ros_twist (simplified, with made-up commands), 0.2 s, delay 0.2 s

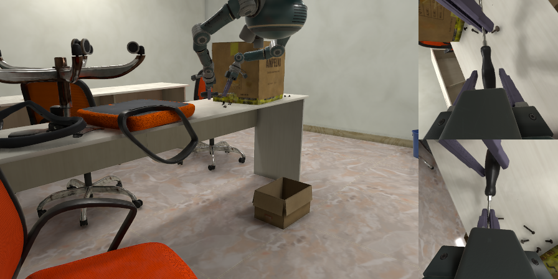R 383 -33 837, 17 38 -91, 91 -41 0, 5. L 421 62 847, 55 -46 -70, -64 30 -71, 50. Camera -1031 1351 1075, 72 -64 -25, -67 -74 -1

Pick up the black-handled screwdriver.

right_twist: {linear: {x: 0.000, y: 0.000, z: 0.000}, angular: {x: 0.00, y: 0.00, z: 0.00}}
right_gripper: {position: 0.000}
left_twist: {linear: {x: -0.067, y: 0.058, z: 0.101}, angular: {x: 0.04, y: 0.02, z: 0.08}}
left_gripper: {position: 0.060}
